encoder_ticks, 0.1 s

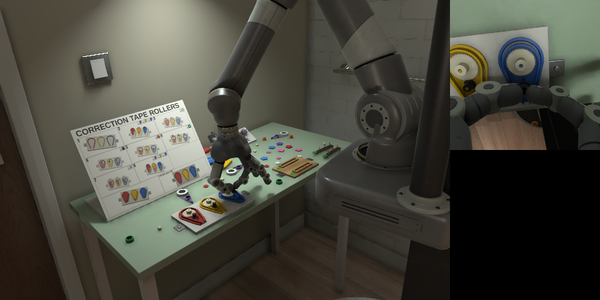R joints 13 27 32 129 -40 38 139, 449 103 43, -1 -3 -100, -29 -96 3, 3, tips 0 -15 158, 30 106 170, 0 11 160, -30 105 171. Torso joints 674. Base. Camera -177 801 569, 63 -67 -39, -75 -66 -7
2197,2354,2414,3515,1597,2476,3633,3,0,-15,158,30,106,170,0,11,160,-30,105,171,674,0,0,2048

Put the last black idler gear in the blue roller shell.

2193,2360,2409,3513,1594,2472,3637,0,0,-12,157,30,106,171,0,8,158,-30,105,171,674,0,0,2048
